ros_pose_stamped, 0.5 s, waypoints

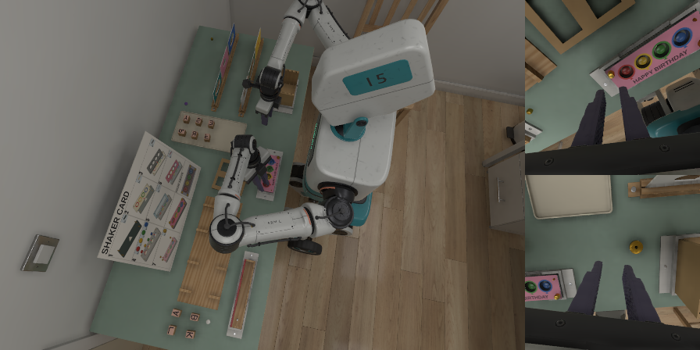R 331 -149 101, 0 0 -100, -18 -98 0, 32. L 277 124 77, -31 15 -94, -43 -90 0, 22. Base. Camera 229 476 1191, 5 -33 -94, -97 -24 3
right_pose: {position: {x: 0.3310, y: -0.1494, z: 0.1014}, orientation: {x: 0.996, y: -0.092, z: 0.000, w: 0.000}}
right_gripper: {position: 0.0319}
left_pose: {position: {x: 0.2768, y: 0.1242, z: 0.0767}, orientation: {x: -0.961, y: 0.218, z: 0.168, w: 0.039}}
left_gripper: {position: 0.0218}
base: {forward: 0.0000, left: 0.0000, turn_left: 0.000}

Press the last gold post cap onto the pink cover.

right_pose: {position: {x: 0.3304, y: -0.1480, z: 0.1019}, orientation: {x: 0.996, y: -0.092, z: 0.000, w: 0.000}}
left_pose: {position: {x: 0.2763, y: 0.1254, z: 0.0768}, orientation: {x: -0.961, y: 0.218, z: 0.168, w: 0.039}}
base: {forward: -0.0224, left: -0.0022, turn_left: 0.208}
